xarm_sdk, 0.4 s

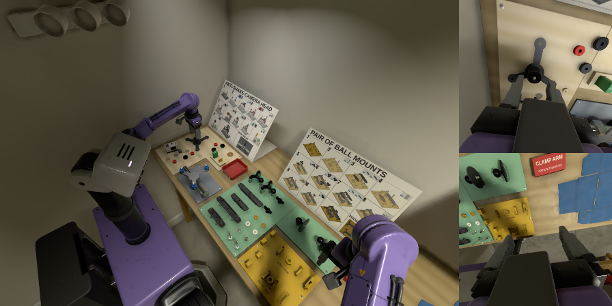R 402 -409 228, 0 0 -100, 0 -100 0, 94. L 497 479 65, 0 -1 -100, 0 -100 1, 48. Base. Camera 102 -371 811, 42 57 -70, 79 -61 -2
right.set_servo_cartesian([401.5, -408.8, 228.0, -180.0, 0.0, 0.0])
right.set_gripper_position(850)
left.set_servo_cartesian([496.9, 479.3, 65.1, 179.6, 0.2, 0.0])
left.set_gripper_position(437)
base.move(0.0, 0.0, 0.0)

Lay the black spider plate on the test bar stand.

right.set_servo_cartesian([401.3, -409.2, 228.0, -180.0, 0.0, 0.0])
left.set_servo_cartesian([497.4, 480.4, 58.8, 180.0, -0.1, 0.0])
